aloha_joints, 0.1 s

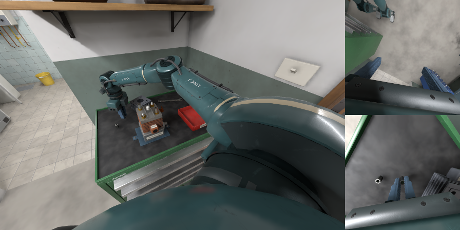R joints 94 21 -114 50 -72 75 -8, 616 -212 35, 0 0 -100, 57 -82 0, 12. L joints 1 116 14 106 119 -96 21, 351 416 275, 0 0 -100, 0 100 0, 110. Torso joints 488. Base. Head -46 42. Camera 88 -60 463, 52 -53 -67, -72 -70 0
[0.016, 2.023, 0.244, 1.859, 2.079, -1.670, 0.366, 1.00, 1.639, 0.366, -1.996, 0.878, -1.261, 1.310, -0.146, 0.11, 0.488, 0.000, 0.000, 0.000, -0.800, 0.730]

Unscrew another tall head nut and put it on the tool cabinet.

[0.017, 2.022, 0.243, 1.859, 2.079, -1.671, 0.366, 1.00, 1.617, 0.358, -1.997, 0.863, -1.265, 1.293, -0.143, 0.08, 0.488, 0.000, 0.000, 0.000, -0.798, 0.730]
